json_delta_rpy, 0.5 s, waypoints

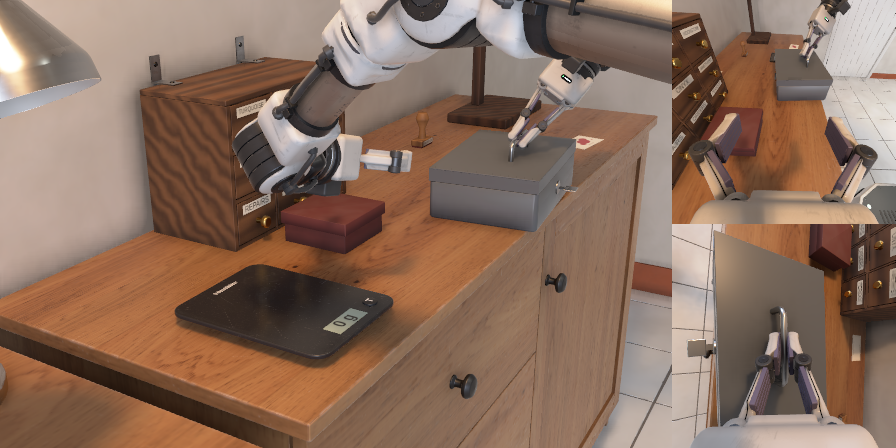R 608 -496 110, 42 55 -72, 83 9 55, 7. L 677 -141 162, 2 -97 -26, -100 -2 0, 96. Camera 147 761 468, 51 -78 -36, -84 -54 -2

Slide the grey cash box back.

{"right": {"position": {"x": 0.1, "y": -1.1, "z": 0.4}, "grip": 0.25}, "left": {"position": {"x": 0.0, "y": -0.3, "z": -0.1}, "rotation": {"roll": 0.1, "pitch": 0.0, "yaw": 0.1}}}
